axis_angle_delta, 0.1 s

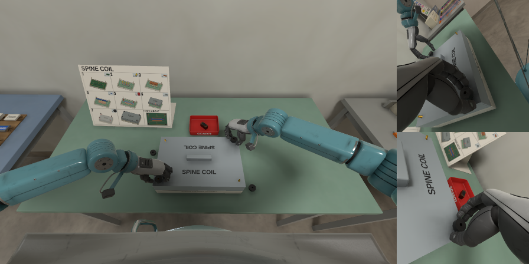R 481 -151 105, 0 -1 -100, 79 61 -1, 34, tips 15 22 125, 24 71 126, 7 72 126. L 307 145 104, -1 1 -100, -25 97 1, 34, tips 15 -22 125, 24 -71 125, 6 -71 125. Base. Head 0 53. Camera 101 0 667, 60 0 -80, 0 -100 0

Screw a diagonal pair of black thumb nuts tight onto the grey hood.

right position: 0.2 -0.1 0.0; rotation: 0.03 0.01 1.00 19.4; gripper: 3.4; thumb: 0.0 -0.1 0.0; index: 0.0 0.0 0.0; middle: 0.0 0.0 0.0
left position: 0.1 0.0 0.1; rotation: -0.01 -0.02 1.00 20.4; thumb: 0.0 0.1 0.0; index: 0.0 -0.1 0.0; middle: 0.0 -0.1 0.1
base: 0.0 0.0 0.0
